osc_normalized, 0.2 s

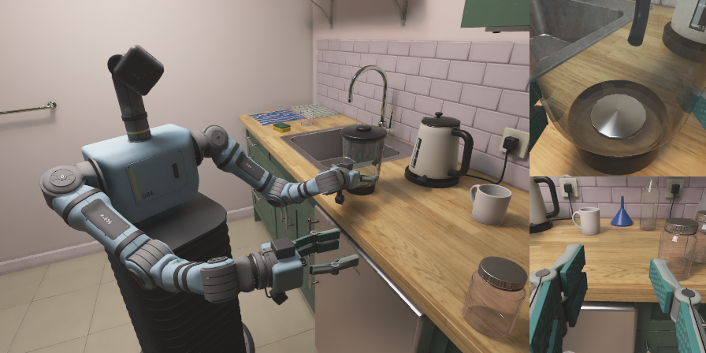R 605 120 152, 40 92 -6, 92 -40 0, 56. L 355 587 68, -15 95 -28, 99 16 1, 118. Camera 877 -283 545, -69 58 -43, 67 74 -7

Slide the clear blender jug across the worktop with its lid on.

[0.000, 0.000, 0.000, 0.000, 0.000, 0.000, 0.07, -0.017, 0.011, 0.000, -0.004, -0.012, 0.023, -1.00]
